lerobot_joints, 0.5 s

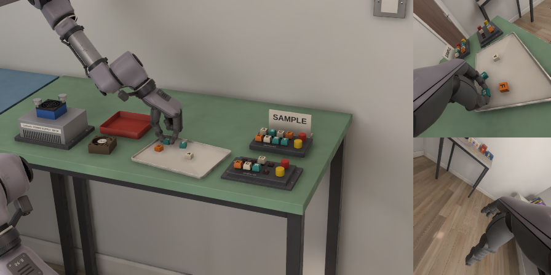R joints 21 22 82 23 -67 -3, 592 -425 190, 0 0 -100, 100 0 0, 96, tips 15 -12 123, 26 105 124, 5 106 125, -16 106 122, -40 102 103. L joints -51 28 99 -25 -19 68, 172 432 19, 0 0 -100, -94 -33 0, 5, tips 15 -32 124, 21 -59 125, 5 -43 73, -11 -40 65, -27 -38 58. Torso joints 733. Base. Camera 1190 -923 860, -49 75 -45, 84 54 -3
{"right_j1.pos": 21.4, "right_j2.pos": 21.7, "right_j3.pos": 82.2, "right_j4.pos": 22.8, "right_j5.pos": -67.2, "right_j6.pos": -3.1, "right_grip.pos": 100, "right_thumb_x.pos": 15.0, "right_thumb_y.pos": -12.0, "right_thumb_z.pos": 123.1, "right_index_x.pos": 25.9, "right_index_y.pos": 105.4, "right_index_z.pos": 124.4, "right_middle_x.pos": 5.0, "right_middle_y.pos": 106.3, "right_middle_z.pos": 125.3, "right_ring_x.pos": -16.1, "right_ring_y.pos": 106.2, "right_ring_z.pos": 121.7, "right_little_x.pos": -39.7, "right_little_y.pos": 102.0, "right_little_z.pos": 103.2, "left_j1.pos": -50.7, "left_j2.pos": 27.8, "left_j3.pos": 98.9, "left_j4.pos": -25.4, "left_j5.pos": -19.2, "left_j6.pos": 67.8, "left_grip.pos": 5, "left_thumb_x.pos": 14.7, "left_thumb_y.pos": -31.5, "left_thumb_z.pos": 123.9, "left_index_x.pos": 21.5, "left_index_y.pos": -58.9, "left_index_z.pos": 125.2, "left_middle_x.pos": 5.0, "left_middle_y.pos": -43.2, "left_middle_z.pos": 72.7, "left_ring_x.pos": -11.3, "left_ring_y.pos": -40.1, "left_ring_z.pos": 64.8, "left_little_x.pos": -27.1, "left_little_y.pos": -37.9, "left_little_z.pos": 58.4, "t1.pos": 732.6, "forward.pos": 0.0, "left.pos": 0.0, "turn_left.pos": 0.0}

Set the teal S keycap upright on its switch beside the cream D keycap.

{"right_j1.pos": 21.5, "right_j2.pos": 21.8, "right_j3.pos": 82.2, "right_j4.pos": 22.8, "right_j5.pos": -67.3, "right_j6.pos": -3.1, "right_grip.pos": 100, "right_thumb_x.pos": 15.0, "right_thumb_y.pos": -12.0, "right_thumb_z.pos": 123.1, "right_index_x.pos": 25.9, "right_index_y.pos": 105.4, "right_index_z.pos": 124.4, "right_middle_x.pos": 5.0, "right_middle_y.pos": 106.3, "right_middle_z.pos": 125.3, "right_ring_x.pos": -16.1, "right_ring_y.pos": 106.2, "right_ring_z.pos": 121.8, "right_little_x.pos": -39.7, "right_little_y.pos": 102.0, "right_little_z.pos": 103.2, "left_j1.pos": -52.4, "left_j2.pos": 30.2, "left_j3.pos": 107.5, "left_j4.pos": -22.4, "left_j5.pos": -29.3, "left_j6.pos": 70.7, "left_grip.pos": 0, "left_thumb_x.pos": 17.3, "left_thumb_y.pos": -48.0, "left_thumb_z.pos": 118.7, "left_index_x.pos": 20.5, "left_index_y.pos": -43.4, "left_index_z.pos": 119.3, "left_middle_x.pos": 5.0, "left_middle_y.pos": -43.2, "left_middle_z.pos": 66.7, "left_ring_x.pos": -11.4, "left_ring_y.pos": -40.2, "left_ring_z.pos": 59.3, "left_little_x.pos": -27.2, "left_little_y.pos": -37.9, "left_little_z.pos": 54.8, "t1.pos": 732.4, "forward.pos": -0.1, "left.pos": 0.0, "turn_left.pos": 0.0}
